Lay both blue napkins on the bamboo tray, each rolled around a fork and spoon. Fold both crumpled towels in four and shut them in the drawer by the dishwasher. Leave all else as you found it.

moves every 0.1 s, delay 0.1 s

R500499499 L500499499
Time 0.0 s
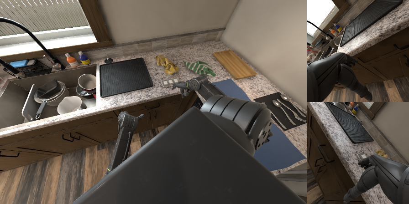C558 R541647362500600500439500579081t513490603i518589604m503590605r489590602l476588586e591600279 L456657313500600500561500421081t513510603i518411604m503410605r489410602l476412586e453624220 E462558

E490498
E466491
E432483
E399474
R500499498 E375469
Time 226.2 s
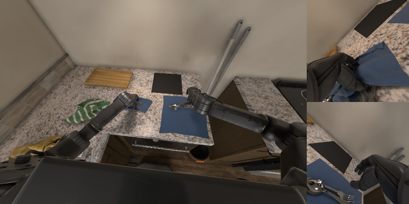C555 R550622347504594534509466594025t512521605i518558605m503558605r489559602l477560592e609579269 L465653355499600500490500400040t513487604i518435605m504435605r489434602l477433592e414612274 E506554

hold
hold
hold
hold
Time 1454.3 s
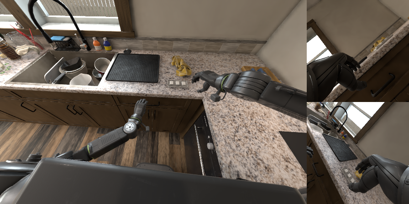C555 R547586334487594531464466587038t513514605i518565605m503565606r490565602l476567591e622556255 L483641342518570569482572433039t512486605i518435605m503435605r490435602l476433592e408616255 E506554

R499473499e500473500 L500474499e501473500
R499473498e500473500 L499473499e501473500
R499473498e500473500 L499473499e501473500
R499473499e500473500 L499472499e500473500
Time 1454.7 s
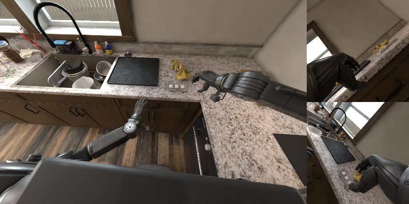C555 R547586334487594531464466587038t513514605i518565605m503565606r490565602l476567591e622556255 L483641342518570569482572433039t512486605i518435605m503435605r490435602l476433592e408616255 E506554

R500473499e500473500 L499473499e501473501
R500473499e500473500 L500473499e500473501
R499473499e500473500 L500473499e501473501
R499472499e500473501 L500472499e500473501
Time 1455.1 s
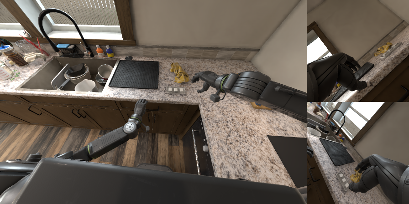C555 R547586334487594531464466587038t513514605i518565605m503565606r490565602l476567591e622556255 L483641342518570569482572433039t512486605i518435605m503435605r490435602l476433592e408616255 E506554

R499472499e500474501 L499473499e500473500
R499474499e500474500 L499475499e501474500
R499479499e500476500 L499480499e502475499
R499486499e500483500 L499486499e502482499
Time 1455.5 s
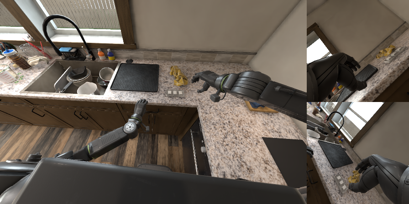C555 R547586334487594531464466587038t513514605i518565605m503565606r490565602l476567591e622556255 L483641342518570569482572433039t512486605i518435605m503435605r490435602l476433592e408616255 E506554

Le502491500
hold
hold
hold
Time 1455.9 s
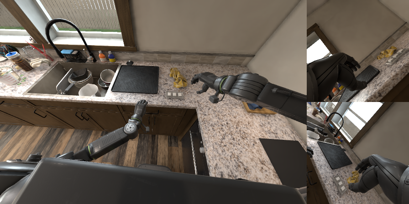C555 R547588334487594531464466587038t513514605i518565605m503565606r490565602l476567591e622557255 L483643342518570569482572433039t512486605i518435605m503435605r490435602l476433592e409617255 E506554

R499499498 B504500498
B512501494
B522502489
B531502485
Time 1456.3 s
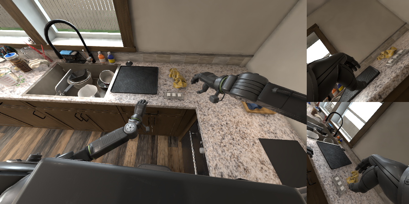C554 R547587335487594531464466587038t513514605i518565605m503565606r490565602l476567591e622557257 L483642343518569570482572433039t512486605i518435605m503435605r490435602l476433592e409617255 E506554

B539502481
R500501504 B547503478
B552503475
B556503472
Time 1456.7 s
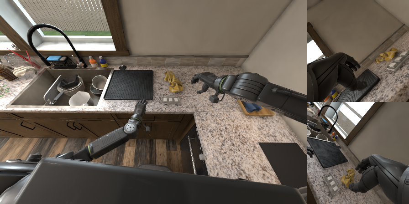C555 R547588335487594531464466587038t513514605i518565605m503565606r490565602l476567591e622557254 L483643343518570569482572433039t512486605i518435605m503435605r490435602l476433592e408617252 E506554

B559503471
B560503471
B559503471
B556503472
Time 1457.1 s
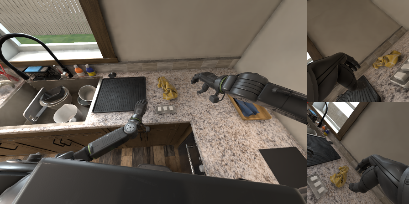C555 R547588334487594531464466587038t513514605i518565605m503565606r490565602l476567591e622557253 L483643342518570569482572433039t512486605i518435605m503435605r490435602l476433592e408617251 E506554

B552503474
B547502477
B540502481
L500499497 B532502485
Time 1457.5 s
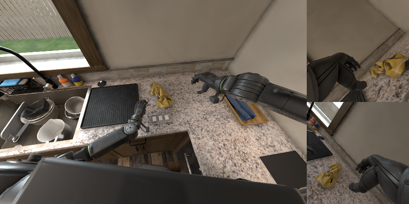C555 R547588334487594531464466587038t513514605i518565605m503565606r490565602l476567591e622556253 L483643342518570569482572433039t512486605i518435605m503435605r490435602l476433592e408617251 E506554

B522502489
B513501493
hold
hold
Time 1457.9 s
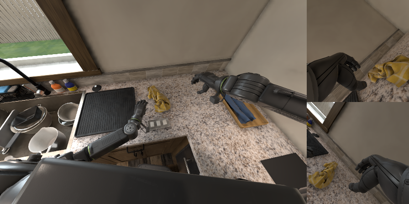C555 R547588333487594531464466587038t513514605i518565605m503565606r490565602l476567591e622556253 L483643341518570569482572432039t512486605i518435605m503435605r490435602l476433592e408617252 E506554

hold
hold
hold
L500501505499503501500
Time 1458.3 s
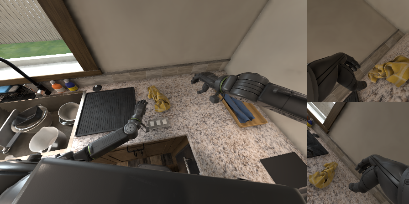C555 R547588334487594531464466587038t513514605i518565605m503565606r490565602l476567591e622557256 L483643342518570569482572433039t512486605i518435605m503435605r490435602l476433592e409617255 E506554

L501501507498506503500t501499500m500501500
L502502511497510505500
L503504514496512507500i500501500
L504506517496514508500
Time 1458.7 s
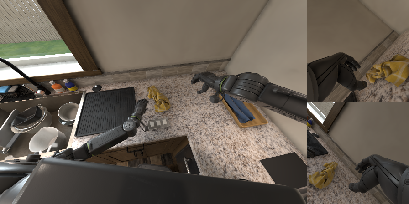C555 R547588334487594531464466587038t513514605i518565605m503565606r490565602l476567591e622557255 L484643345521572566475569433038t513486605i518435605m503435605r490435602l476433592e407615257 E506554

L504508519496515509500t500499500r500501500l500501500
L505509518496516509500m500501500
L506510516496516509500i500501500
L506510514497516508500
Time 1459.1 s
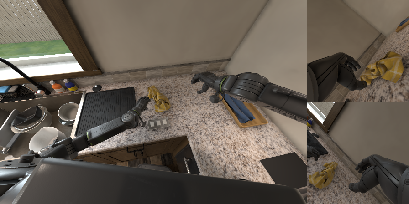C555 R547588334487594531464466587038t513514605i518565605m503565606r490565602l476567591e622557255 L486647351524577559456563435037t513485605i518436606m503436605r490436602l476434592e405611267 E506554

L507511513498516508500t500499500r500501500
L507512512498516508500
L508513511499516509500i500501500l501501500
L508515511499516509500m500501500
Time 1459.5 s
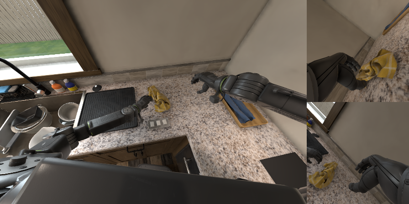C555 R547588334487594531464466587038t513514605i518565605m503565606r490565602l476567591e622556255 L489651355527581552440556444035t513484605i518437606m503436605r490437602l476434592e405605277 E506554

L509517510500516509500t500499500r500501500l500501500e511485528
L510519509501516508500l500501500e515489525
L511520508501516508500i500501500
L510521506502515508500m500501500
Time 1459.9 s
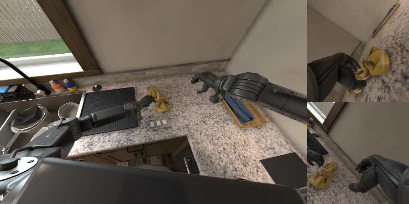C555 R547588334487594531464466587038t513514605i518565605m503565606r490565602l476567591e622557255 L492657359528583548425550457034t513484605i518438605m503437605r490437602l477436592e408601285 E506554

L509519505502514507500
L507515504502511505500
L505511502501508504500
L503507500
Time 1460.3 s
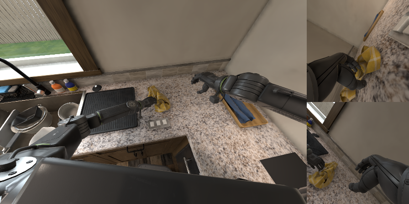C555 R547588334487594531464466587038t513514605i518565605m503565606r490565602l476567591e622556255 L496663361529584545416545470033t513484605i518439605m503438605r490438602l477436592e415602289 E506554

hold
hold
hold
L500499500500501498500t500499500r500501500l500501500
L500500500500502495500i500501500
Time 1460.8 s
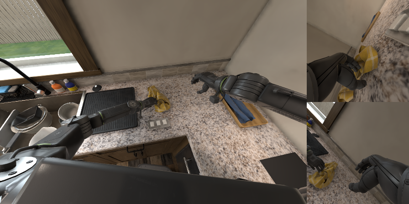C555 R547588334487594531464466587038t513514605i518565605m503565606r490565602l476567591e622556255 L496665361528585545414543472033t513484605i518439605m503438605r490438602l477436592e417603289 E506554

L500501501499502492500t500494499i500503500m500501500r500501500l500501500
L501502501498503490500t500499500i500501500m501500500r500501500l500501500
L502502501498503490500t500499500m500501500l500501500
L503502501499502491500i500501500r500501500l500501500
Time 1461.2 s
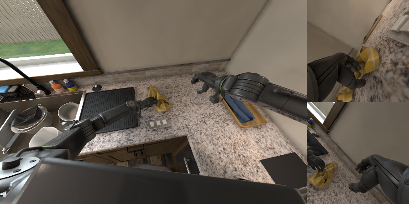C555 R547588334487594531464466587038t513514605i518565605m503565606r490565602l476567591e622556255 L497665361535583543417549474028t513480604i518440605m503439605r490439602l477437592e420608285 E506554

L504502500499501493500i500501500m500502500l500501500
L505502501m501500500r500501500l500501500
L507501501m500501500
L509500501i500501500r500501500l500501500
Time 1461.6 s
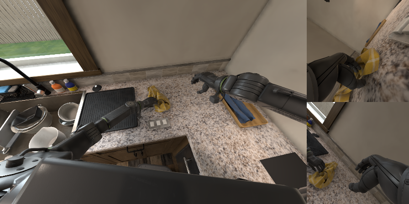C555 R547588334487594531464466587038t513514605i518565605m503565606r490565602l476567591e622556255 L498666362544580541421556474028t513481605i518441605m503440605r490440602l477438592e425611283 E506554

L510500501t500499500m500502500
L511500501t500498500i500501500m500502500r500502500l500502500
L510500501t500494499i500503499r500506500l500506500
L509499500t501489497i500506498m500502499r500506500l500507500
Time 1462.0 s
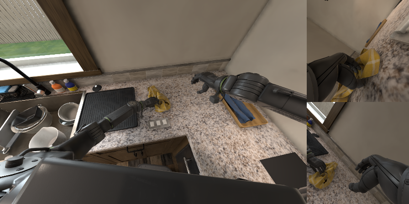C555 R547588334487594531464466587038t513514605i518565605m503565606r490565602l476567591e622556255 L502666363544580541421556474026t513480604i518442605m504441605r490441602l477439592e428611284 E506554

L506499500t501487496i500508498m500503499r500505500
L504499499t500491498i500505499r500503500
L502499499t500497500
Lt500501501i500500501r500502500l500502500
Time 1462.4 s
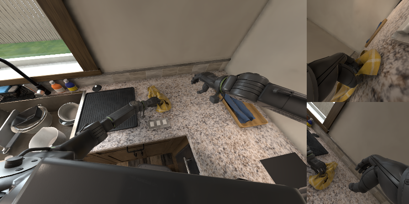C555 R547588334487594531464466587038t513514605i518565605m503565606r490565602l476567591e622556255 L504667363544580541421556474009t514468601i518449603m503444604r490447602l477446592e430611285 E506554

Lt500503501r500502500
Lt499504502i500499501m500501501r500502500l500502500
Lr500502500l500502500
hold
Lm500501500r500502500l500502500
Lt500501500i500501500m500501500r500502500l500502500
L500499498500501499500i500500501r500501500l500501500
L501498497t500504500i500497500m500498500r500496501l500496500
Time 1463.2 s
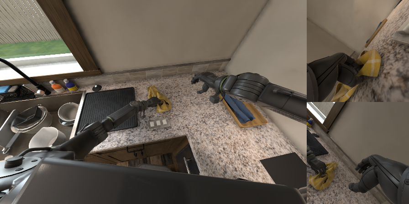C555 R547588334487594531464466587038t513514605i518565605m503565606r490565602l476567591e622556255 L505666363544580541421556474012t513472604i518449605m504446605r490452602l476450592e431611285 E506554

L502497495t500506500i500494500m500496500r500491500l500492500
L503497492t500506501i500494500m500496500l500492500e495499500
L503497491t500502500i500498500m500499500r500495500l501495500
Lm500501500
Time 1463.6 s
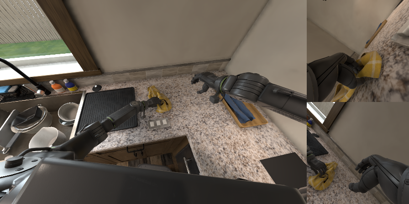C555 R547588334487594531464466587038t513514605i518565605m503565606r490565602l476567591e622557255 L506666362545580540421557475021t513477604i518444605m503443605r490445602l476444592e430612285 E506554

L500499496t500499500i500501500
hold
hold
Lr500504500l500504500
L499499498t501486496i500506498m500503499r500506500l500506500
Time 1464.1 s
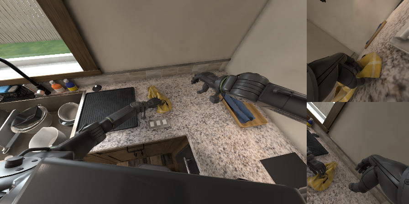C555 R547588334487594531464466587038t513514605i518565605m503565606r490565602l476567591e622556255 L506666360545580540421557475021t513477604i518444605m504444605r490443602l477442592e429611284 E506554

Lt503473490i500513496m500507498
Lt504467483i499518493m500510496
Lt503478488i499513495m500508497r500502500l500502500
Lt503484491r500503500l500502500
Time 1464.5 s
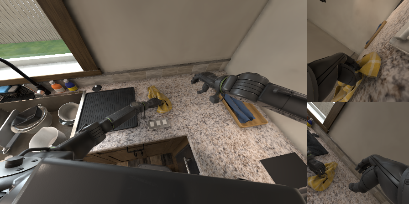C555 R547588334487594531464466587038t513514605i518565605m503565606r490565602l476567591e622556255 L506666360545580540421557475000t513460599i518451603m503450603r490449602l477447592e429611284 E506554

L499500499t504485492i500514495m500504499l500502500
Lt504485491r500503500l500502500
Lt504484491i500516494m501505499l500503500
L499500498t504484490i499517493r500503500l500503500
